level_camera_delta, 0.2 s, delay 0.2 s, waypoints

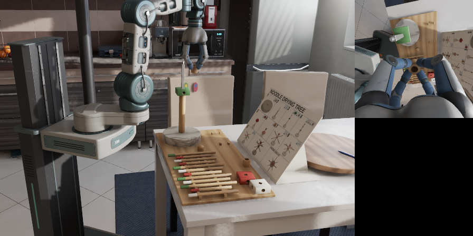R 76 300 1505, 2 100 0, 73 -1 -68, 24, tips 0 -20 157, 22 0 156, 0 23 157, -21 0 157. Base. Camera 1439, 0 34 94, 100 -1 0

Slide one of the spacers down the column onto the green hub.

R479453536500500502485t500513494i481500490m500480490r521500489 B500500500
